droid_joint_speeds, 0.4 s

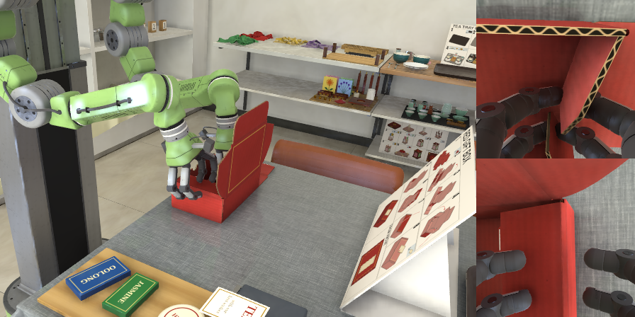R joints -13 -30 68 71 154 107 -109, 496 -65 68, 30 22 -93, 2 -97 -23, 44, tips 19 -30 130, 18 30 131, -18 30 131, -18 -28 130. L joints -13 -13 42 81 134 123 61, 489 117 21, 19 1 -98, -3 100 1, 0, tips 20 13 146, 18 0 140, -18 -8 144, -18 7 144. Torso joints 656. Base. Camera 948 -790 551, -40 81 -42, 88 47 6

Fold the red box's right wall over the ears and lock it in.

[-0.30, -0.04, -0.18, 0.13, -0.27, -0.49, 0.43, 0.65, 0.000, 0.000, 0.000, 0.000, 0.000, 0.000, 0.000, 0.000, 0.000, 0.000, -0.003, 0.000, 0.00, 0.00, 0.00, 0.00, 0.00, 0.00, 0.00, 1.00, 0.000, 0.000, 0.000, 0.000, 0.000, 0.000, 0.000, 0.000, 0.000, 0.000, 0.000, 0.000, 0.000, 0.000, 0.000, 0.000]
